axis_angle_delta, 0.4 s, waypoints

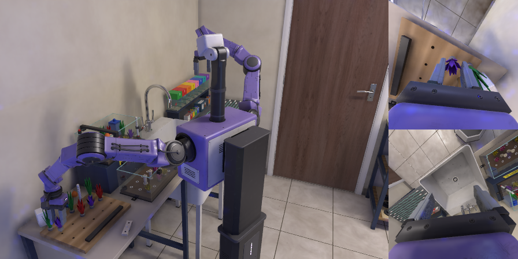R 474 -346 538, 0 0 -100, 0 100 0, 94. L 405 605 71, -6 8 -99, 77 64 0, 37. Base. Camera -699 858 929, 66 -63 -41, -70 -72 -1

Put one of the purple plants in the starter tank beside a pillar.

right position: -0.1 -0.1 0.0; rotation: 0.72 -0.69 0.10 0.1
left position: 0.3 -5.8 8.8; rotation: 0.08 1.00 0.03 0.1; gripper: 3.3
base: 0.0 0.0 0.0
